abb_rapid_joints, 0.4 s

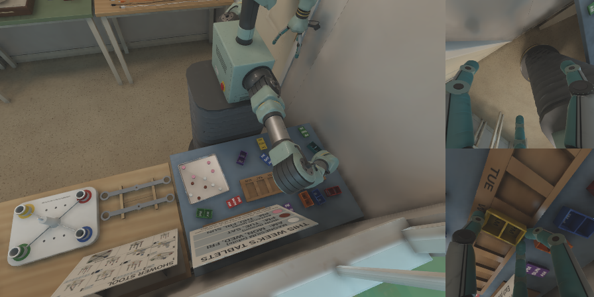R joints 52 111 -86 126 -118 67 -89, 191 -526 40, 0 0 -100, -1 -100 0, 56, tips 0 -74 150, 14 10 146, -13 10 147. L joints 109 34 -79 124 -107 122 -38, 354 119 295, 0 0 -100, 0 -100 0, 142, tips 0 82 147, 71 -41 147, -71 -41 147. Torso joints 325. Base. Camera -325 -693 959, 20 43 -88, 95 -30 7
T_ROB_R: MoveAbsJ [51.8,110.8,-85.8,126.2,-117.5,66.7,-88.8], vmax, fine, tool0;
T_ROB_R: g_MoveTo 55.8;
T_ROB_R: Set_thumb [0.0,-74.2,150.1];
T_ROB_R: Set_index [13.6,10.1,146.5];
T_ROB_R: Set_middle [-13.3,10.0,146.7];
T_ROB_L: MoveAbsJ [109.1,33.7,-79.0,123.9,-106.6,121.9,-38.3], vmax, fine, tool0;
T_ROB_L: g_MoveTo 142.1;
T_ROB_L: Set_thumb [0.0,82.0,146.6];
T_ROB_L: Set_index [71.1,-41.1,146.5];
T_ROB_L: Set_middle [-71.1,-41.1,146.5];
Set_torso [324.7];
Set_base [0.0,0.0,0.0];

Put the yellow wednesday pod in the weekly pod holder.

T_ROB_R: MoveAbsJ [51.8,110.8,-85.8,126.1,-117.7,66.6,-88.8], vmax, fine, tool0;
T_ROB_R: Set_thumb [0.0,-80.6,148.8];
T_ROB_R: Set_index [13.9,3.7,145.0];
T_ROB_R: Set_middle [-12.1,4.7,145.3];
T_ROB_L: MoveAbsJ [109.1,33.6,-79.0,123.8,-106.6,121.9,-38.3], vmax, fine, tool0;
Set_base [0.2,-0.1,0.0];
